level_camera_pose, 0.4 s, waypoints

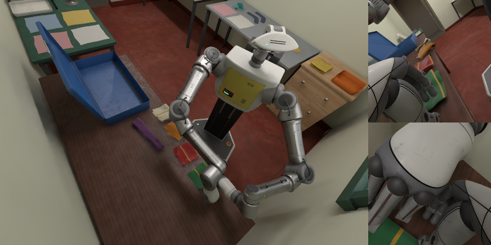R 261 967 164, -17 96 23, 57 28 -77, 29, tips 15 28 134, 25 73 135, 7 73 135, -11 43 71. L 330 962 214, -16 96 22, 57 28 -78, 28, tips 15 -29 134, 26 -73 135, 7 -73 136, -11 -43 72. Base. Camera 1776, 12 84 53, 99 -14 0
R565742291483596523557528423029t500500500i500500500m500500500r500500500 L582740304484596522557528422028t500500500i500500500m500500500r500500500 B500500500

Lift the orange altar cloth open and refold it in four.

R563734292490598516552519417029i500499500m500499500r500501500 L586734302488598516561520423034t500502500i500497500m500497500r500501499
